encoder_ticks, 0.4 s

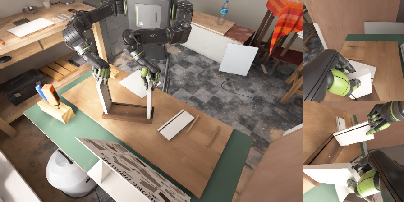R joints 89 21 -71 52 103 -68 -77, 671 -86 1084, 44 2 -90, -9 100 -1, 1, tips 16 37 123, 16 60 125, 7 45 62, -10 43 56, -22 42 51. L joints 92 5 -80 53 44 -115 141, 651 142 1086, 40 4 -92, 14 -99 1, 2, tips 15 -34 124, 16 -57 125, 7 -45 63, -10 -43 56, -22 -42 51. Torso joints 445. Base. Camera 1178 258 1594, -66 -14 -74, -22 98 1
3060,2290,1239,2643,3214,1278,1175,1,16,37,123,16,60,125,7,45,62,-10,43,56,-22,42,51,3096,2106,1134,2645,2550,744,3649,2,15,-34,124,16,-57,125,7,-45,63,-10,-43,56,-22,-42,51,445,0,0,2048

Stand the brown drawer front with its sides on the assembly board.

3055,2280,1238,2631,3210,1280,1167,0,20,73,103,25,20,100,7,46,62,-10,42,57,-22,41,51,3088,2113,1134,2647,2545,749,3651,0,23,-73,102,26,-15,97,7,-45,64,-11,-42,56,-21,-41,51,445,0,0,2048
